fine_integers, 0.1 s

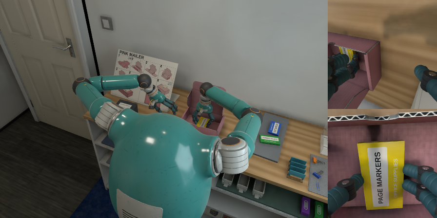R 489 -4 850, -1 0 -100, -1 100 0, 49, tips 0 -32 145, 12 34 147, -12 34 146. L 392 173 947, 24 -41 -88, 7 91 -41, 85, tips 0 51 146, 12 -51 146, -12 -51 147. Base. Camera -584 -287 1890, 68 33 -65, 43 -90 -1
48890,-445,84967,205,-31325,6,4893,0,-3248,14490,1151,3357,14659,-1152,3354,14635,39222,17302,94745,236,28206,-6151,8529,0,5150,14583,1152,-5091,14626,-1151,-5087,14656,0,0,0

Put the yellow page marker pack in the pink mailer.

48893,-545,84067,222,-31352,-1,3400,0,-1648,14190,1151,1957,14359,-1152,1954,14335,39218,17298,94755,236,28204,-6152,8561,0,5175,14580,1152,-5056,14666,-1151,-5073,14667,1,-1,-3
